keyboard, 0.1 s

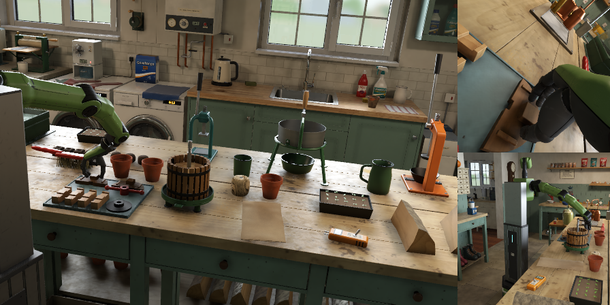R -490 725 1720, 1 99 12, -99 -1 16, 43, tips 15 18 125, 24 76 125, 6 76 125, -10 40 66. Base. Camera 766, 2 33 95, 100 -7 0

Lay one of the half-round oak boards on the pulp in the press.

-
